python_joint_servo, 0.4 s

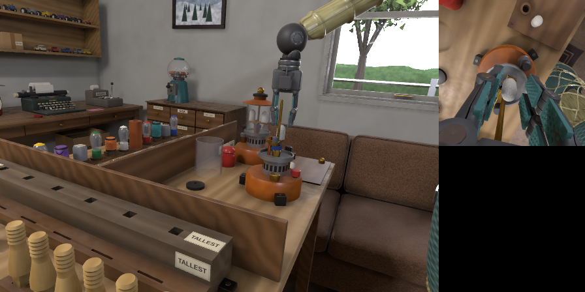R joints 153 21 36 116 -37 -57 117, 611 -74 211, -1 1 -100, -93 -38 0, 34. Torso joints 507. Camera 170 702 358, 64 -72 -27, -73 -68 5
arm.servo_j([2.667, 0.358, 0.624, 2.024, -0.648, -1.003, 2.043])
arm.gripper.move(0.034)
torso.move(0.507)

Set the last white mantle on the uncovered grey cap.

arm.servo_j([2.686, 0.481, 0.602, 2.036, -0.720, -1.077, 1.848])
arm.gripper.move(0.038)
